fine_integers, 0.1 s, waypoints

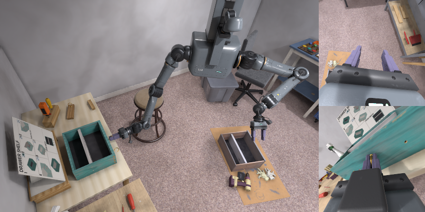R 477 -675 955, 57 -82 0, -74 -52 -44, 8. L 451 362 1116, 63 13 -77, 21 -98 0, 60. Base. Camera 1296 -296 2222, -69 -3 -72, -10 99 5
47728,-67503,95497,15233,-12968,19367,751,45059,36165,111607,-28732,-3043,-10430,6032,0,0,0

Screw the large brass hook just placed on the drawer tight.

47700,-67335,95396,11614,-20015,23008,14,45106,36133,111606,-28733,-2978,-10431,6032,0,-21,-2
